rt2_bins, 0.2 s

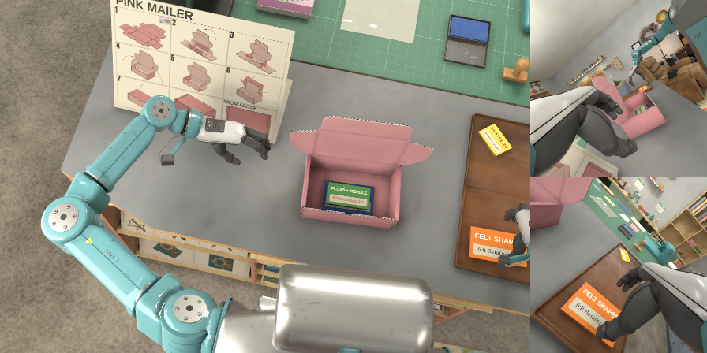R 440 -362 79, 0 0 -100, 100 3 0, 80, tips 15 -1 124, 22 94 125, 4 94 125. L 475 234 135, -7 -52 -85, -24 84 -50, 55, tips 15 -12 125, 21 -82 126, 4 -81 125. Base. Camera -19 97 1283, 37 8 -93, 22 -97 1

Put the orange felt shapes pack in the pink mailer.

0 128 128 124 128 128 128 38 128 127 128 128 130 128 128 129 128 128 128 128 128 128 128 109 128 128 128 128 128 128 128 128 128 128 128 128
